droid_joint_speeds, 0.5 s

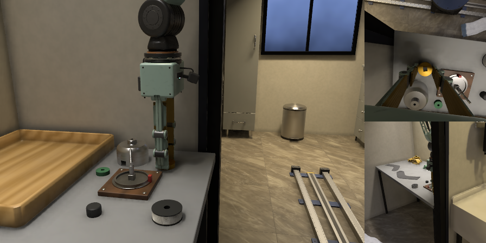R joints 13 58 104 0 18 -13, 772 -177 812, 0 0 -100, 1 100 0, 51. Torso joints 246. Base. Camera 579 557 1108, 19 -95 -26, -98 -20 -1

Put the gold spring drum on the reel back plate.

[0.00, -0.05, 0.01, 0.00, 0.04, 0.03, 0.77, 0.000, 0.000, 0.000, 0.000]
